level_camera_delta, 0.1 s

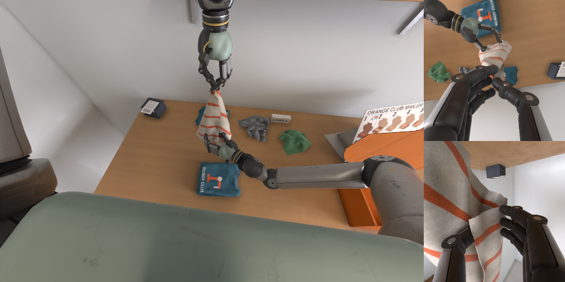R -7 541 367, -70 13 70, -70 -1 -71, 18, tips 0 -19 145, 23 17 147, 0 17 147, -23 17 147. L 8 282 402, 0 100 0, -92 0 38, 0, tips 0 5 143, 23 -3 145, 0 -11 147, -23 -4 145. Base. Head 7 57. Camera 1566, 0 84 54, 100 0 0

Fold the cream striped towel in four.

R501501499500498500501t500500500i500500500m500500500r500500500 L500500500500500500501t500495497i500500500m500508497r500499500 B500500500 E500500
